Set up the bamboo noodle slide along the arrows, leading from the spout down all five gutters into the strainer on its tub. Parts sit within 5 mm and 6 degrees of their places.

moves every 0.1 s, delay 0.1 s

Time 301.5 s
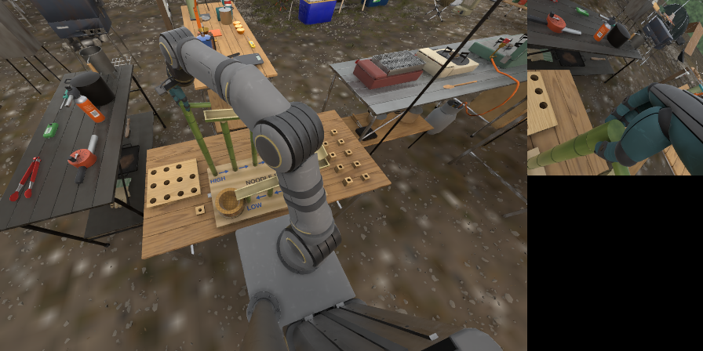C559 R435591371501600500429501570021t512521604i517554605m503555605e508550298 E483559

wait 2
R501500501500502500500
R501500501500504500500
R501500501500504500500
hold
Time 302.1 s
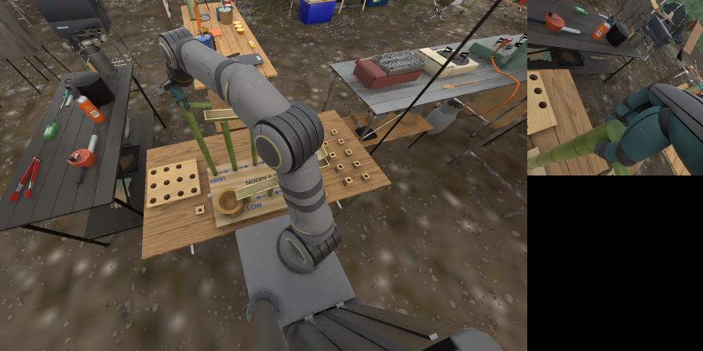C559 R435591371501600500430501571021t512521604i517554605m503555605e508550298 E483559

hold
hold
Rt502512497i500493498m500495498
Rt501504499i500498499m500498499
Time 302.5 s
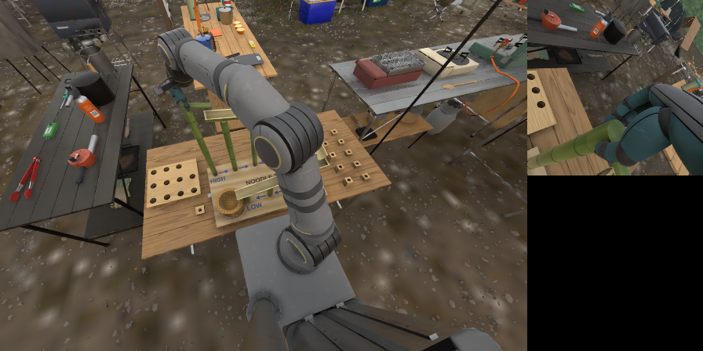C559 R435591371501600500432501573021t512521604i517554605m503555605e508550297 E483559

Rt500499500i500501500m500501500
Ri500501500
Rt500498500i500502500m500502500
Rt500498500i500502500m500503500
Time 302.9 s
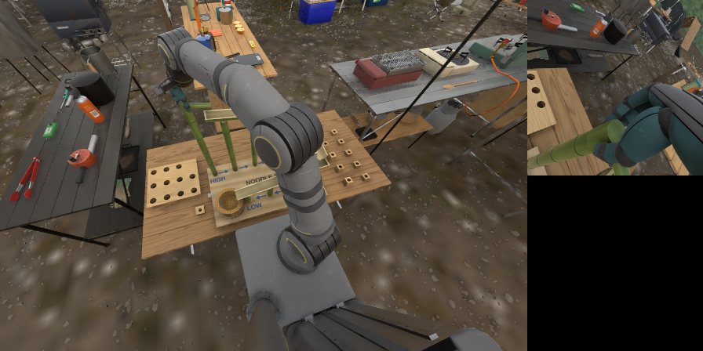C559 R435591371501600500432501573024t512519604i518556605m503556605e508550297 E483559

Rt500495500i500506500m500507500
Rt500494500i500508500m500508500
hold
hold
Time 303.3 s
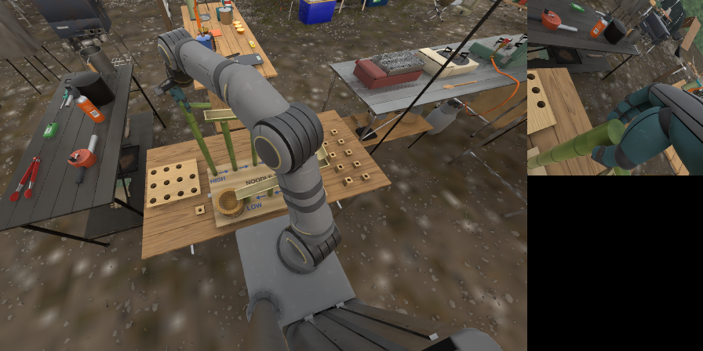C559 R435591371501600500432501573036t512514604i518563605m503563605e508550297 E483559

hold
Rt501500500i500501500m501501500
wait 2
R501490500
R501481500
R504472500500502500500
